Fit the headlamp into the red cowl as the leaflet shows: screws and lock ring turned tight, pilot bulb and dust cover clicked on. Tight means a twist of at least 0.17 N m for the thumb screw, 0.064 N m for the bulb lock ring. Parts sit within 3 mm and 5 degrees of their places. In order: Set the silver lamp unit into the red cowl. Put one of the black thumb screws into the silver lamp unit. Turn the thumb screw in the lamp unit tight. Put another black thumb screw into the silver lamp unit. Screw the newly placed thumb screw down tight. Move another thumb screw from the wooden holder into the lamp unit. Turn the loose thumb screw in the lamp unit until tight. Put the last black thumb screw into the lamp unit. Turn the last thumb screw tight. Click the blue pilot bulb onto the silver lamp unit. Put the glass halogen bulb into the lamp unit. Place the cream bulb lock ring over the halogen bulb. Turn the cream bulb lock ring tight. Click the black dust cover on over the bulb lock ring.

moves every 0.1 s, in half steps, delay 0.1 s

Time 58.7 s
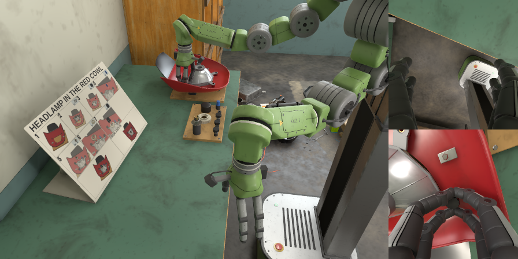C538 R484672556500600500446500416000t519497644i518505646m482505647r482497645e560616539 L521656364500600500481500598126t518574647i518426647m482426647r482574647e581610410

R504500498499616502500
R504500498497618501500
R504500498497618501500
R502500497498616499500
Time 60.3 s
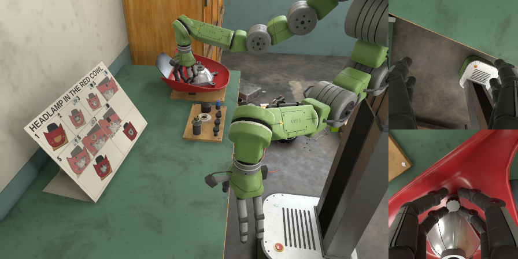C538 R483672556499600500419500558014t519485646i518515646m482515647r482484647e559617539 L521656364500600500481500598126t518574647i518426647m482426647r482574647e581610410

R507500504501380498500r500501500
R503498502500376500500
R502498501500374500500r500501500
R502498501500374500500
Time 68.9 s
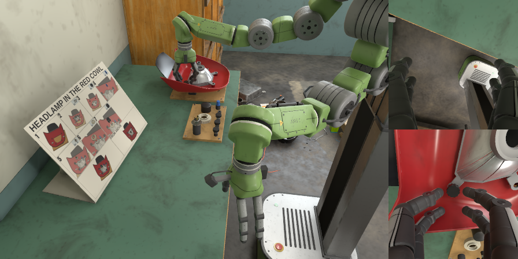C538 R484668553500600500599500516030t518477646i518523647m482523647r482477647e560611538 L521656364500600500481500598126t518574647i518426647m482426647r482574647e581610410

R504520500
R503522499
R502518497t500505500i500494500m500494500r500504500
Rt500511500i500489500m500489500
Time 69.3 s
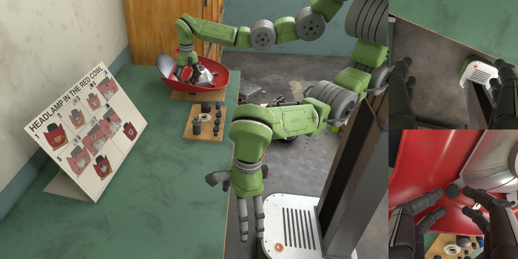C538 R485671553499600500593501536030t518477646i518523647m482523647r482479646e562613538 L522655364500600500481500598126t518574647i518426647m482426647r482574647e581610410

R503502495i500494500m500493500r500504501
Rt501500500i500499500m500494500r500503501
Ri500499499m500497500r500504501
Rt500511496i500483494m500487495r500511496
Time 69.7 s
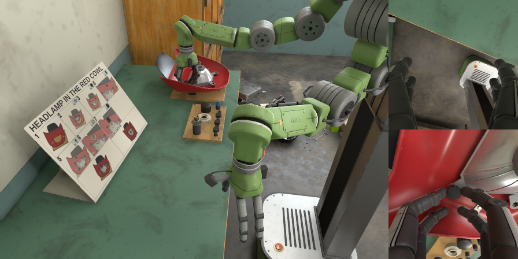C538 R485672552499600500593501536021t518483647i518520648m482515647r482484647e562613537 L521655364500600500481500598126t518574647i518426647m482426647r482574647e581610410

Rt500531484i500458476m500464477r500534479
Rt499544470i500444454m500451455r500549456
R499498497500520500500t499546465i500442446m500455454r500546454
R495498497500554500500t499544468i500443449m500458459r500544459
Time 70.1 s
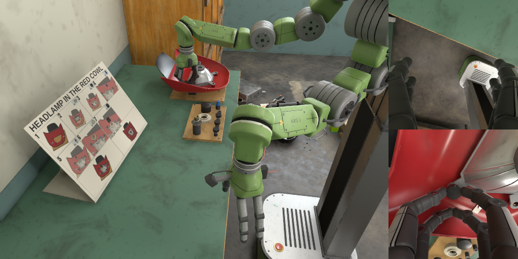C538 R485672552499600500593501536017t519485646i518518647m482503642r482494643e562613537 L521655364500600500481500598126t518574647i518426647m482426647r482574647e581610410

R492498497500580500500t500542469i500443450m500459461r500543460
R489496498500590500500t501543468i500443448m500458459r500544458
R490496501500590500500t501544467i500442447r500545457
R492496502500592500500m500457458
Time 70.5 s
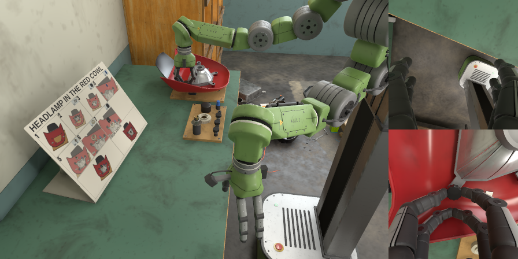C538 R483673552500600500599500490017t518485646i518518646m482503641r482494642e559613537 L521655364500600500481500598126t518574647i518426647m482426647r482574647e581610410

R491496504499592502500
R491496506499592502500
R493496507500592500500t500544466i500442446m500457457r500545456
R495496508500592500500
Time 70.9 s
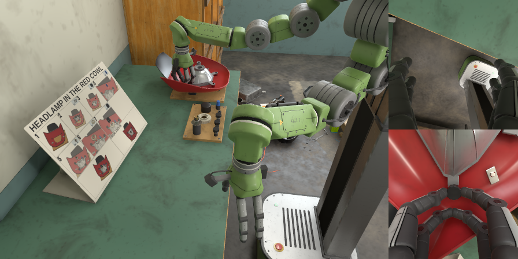C538 R481673553500600500574500433017t518485646i518518646m482503641r482494642e557612538 L521655364500600500481500598126t518574647i518426647m482426647r482574647e581610410

R497496508500572500500
R499496502499540502500t500545466i500442445m500457456r500546455
R501496498
hold
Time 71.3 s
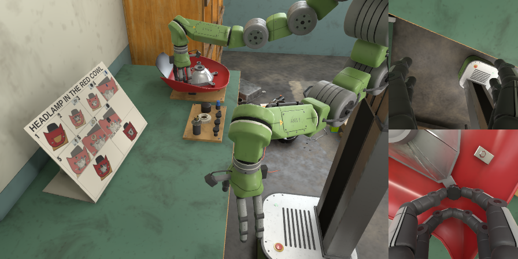C538 R479673555500600500535500406017t518485645i518518646m482503641r482494642e556611539 L521655364500600500481500598126t518574647i518426647m482426647r482574647e581610410

hold
R501496503500540500500
R499496509500580500500
R502496513500600500500
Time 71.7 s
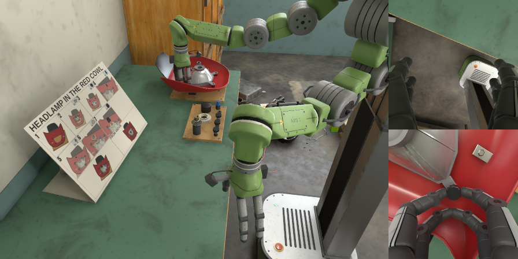C538 R479673556500600500526500403017t518485645i518517646m482503641r482494642e556612539 L521655364500600500481500598126t518574647i518426647m482426647r482574647e581610410

R503496514500602500500
R506496513499602502500
R507496511499596502500
R506496506500564500500
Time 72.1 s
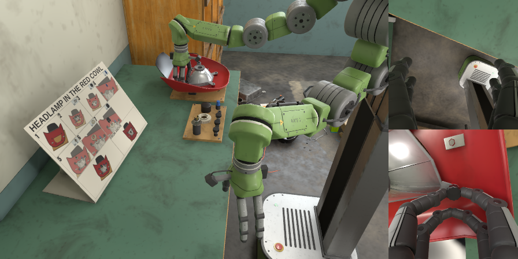C538 R480673558500600500458500409016t517485645i518517646m482503641r482494642e555612541 L522655364500600500481500598126t518574647i518426647m482426647r482574647e581610410

R502496501500528500500
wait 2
Rt502537477i500450464m500463470r500538469
Rt501514494i500479492m500485492r500516492
Rt500499500i500500501m500500501r500500501
Rt500499500i500501500m500501500r500499500
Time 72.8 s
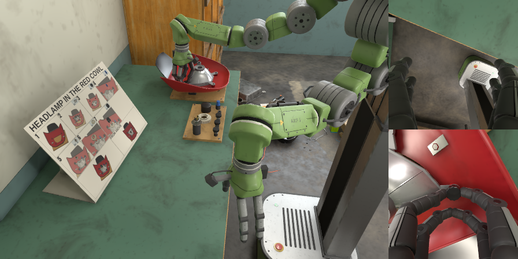C538 R481673559500600500436500423017t517484646i518517646m482503642r482494643e556613541 L522655364500600500481500598126t518574647i518426647m482426647r482574647e581610410

R500498500500504500500t500499499i500502499m500501499r500499499
Rt500499499i500502499m500501499r500499499
Rt500498499i500504499m500502499r500498499
Ri500503500r500498500
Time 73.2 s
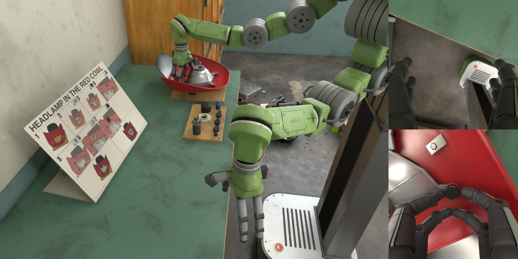C538 R480673559500600500435500424023t516480646i518519646m482505642r482491643e555612541 L521656364500600500481500598126t518574647i518426647m482426647r482574647e581610410

Rt500499500i500501500
hold
R502496501500496500500
R501486498500472500500
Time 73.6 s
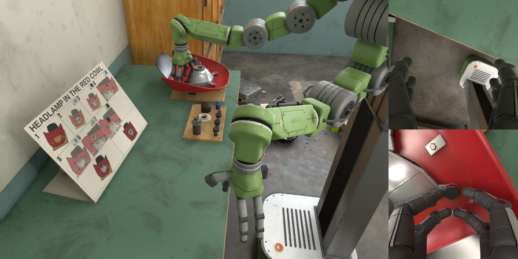C538 R480673559500600500434500425027t516478646i518521646m482507641r482489643e556612541 L521655364500600500481500598126t518574647i518426647m482426647r482574647e581610410

R499476494500448500500t501499501i500501501m500510503r500492502
R499476490500434500500m500513504r500490503
R499482490500430500500t502499501m500513504r500490503
R501492491500430500500i500501500m500508503
